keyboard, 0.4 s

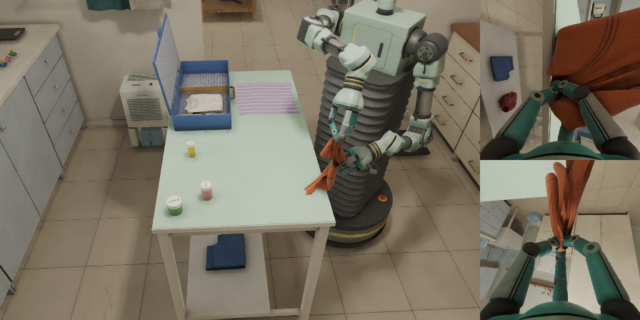R 306 745 955, -25 81 -53, 81 -12 -57, 1, tips 0 -5 148, 7 7 147, -8 6 149. L 346 987 1062, -91 31 -29, -10 -83 -55, 16, tips 0 -8 143, -16 -6 139, -12 20 144. Base. Camera 1855, 0 66 75, 100 1 0

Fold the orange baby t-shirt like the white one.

R> d1 f3 w2 z48 L> a10 f1 s12 q1 l1 z38
